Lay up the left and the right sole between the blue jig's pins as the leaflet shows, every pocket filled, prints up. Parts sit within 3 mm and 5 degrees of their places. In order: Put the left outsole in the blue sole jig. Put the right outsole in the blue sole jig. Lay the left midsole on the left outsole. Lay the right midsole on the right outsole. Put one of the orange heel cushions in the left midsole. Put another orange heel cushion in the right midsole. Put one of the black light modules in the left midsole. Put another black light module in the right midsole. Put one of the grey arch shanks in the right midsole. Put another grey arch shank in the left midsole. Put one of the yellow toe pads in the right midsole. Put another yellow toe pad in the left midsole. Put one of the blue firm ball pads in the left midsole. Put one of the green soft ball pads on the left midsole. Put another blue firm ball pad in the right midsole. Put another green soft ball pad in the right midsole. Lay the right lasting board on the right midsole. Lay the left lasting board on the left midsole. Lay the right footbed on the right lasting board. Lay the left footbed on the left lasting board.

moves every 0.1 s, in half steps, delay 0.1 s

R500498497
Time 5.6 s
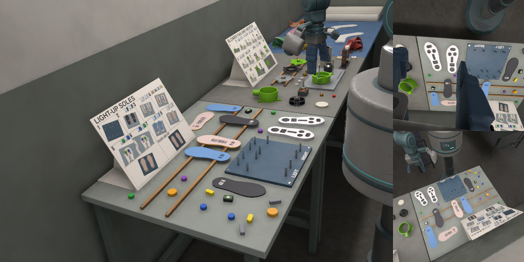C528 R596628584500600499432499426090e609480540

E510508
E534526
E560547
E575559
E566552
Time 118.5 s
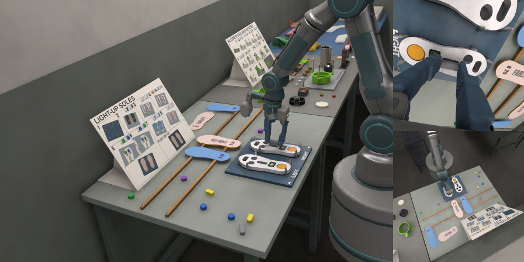C528 R554690573492600505413490548037e607553531

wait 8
R499498498
hold
hold
hold
hold
R501502497502500499500
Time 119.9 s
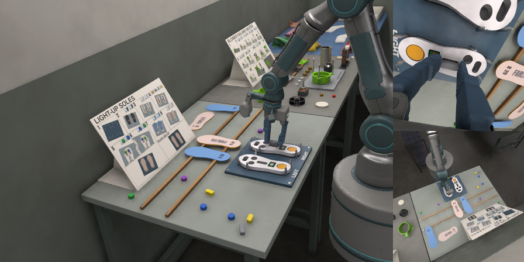C528 R554690573492600504413491548037e607553531

R501506497
R499506498
R500506500
R502508499
R502506499
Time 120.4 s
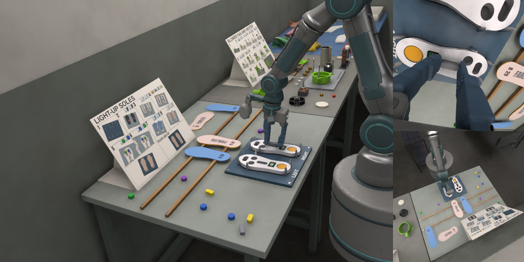C528 R554692573492600505413491548037e605554532

hold
hold
R499498498
R499498498502500499510
R500498500500500500506
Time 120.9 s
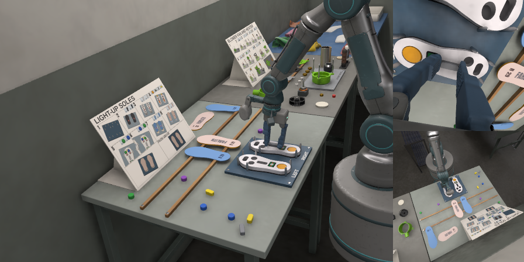C528 R554693573492600505413491548037e605554532

R498496501
hold
hold
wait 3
R502472499
R501448493502498499500
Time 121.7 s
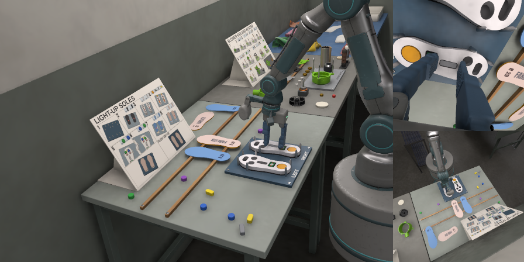C528 R553693573492600505413491548043e604554532

R493448470503486501500
R482464441500470500500
R471480412500456500500
R465490391500444500503
R463496382498440501500
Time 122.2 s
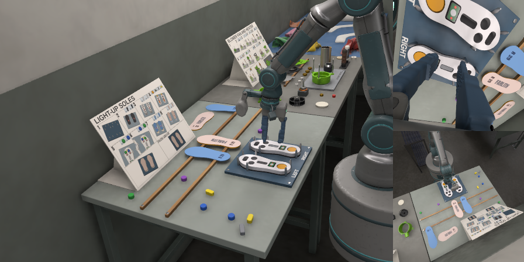C528 R549683562491599505405490529043e611551523

R460498379498438500500
R460500380498438498500
R463500380496438500500
R462500380496438501500
R461498380496438501500
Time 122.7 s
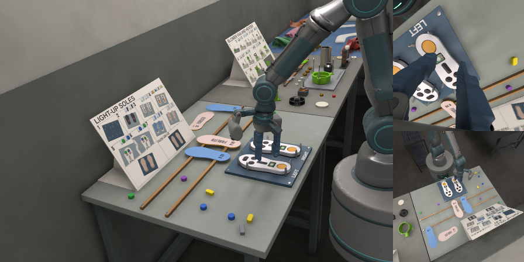C528 R539683530491600500405492472046e609550514

R460498380498438499500
R462500381498440499500
R463500380496440499500
R462498380494438500500
R462500380496438501500
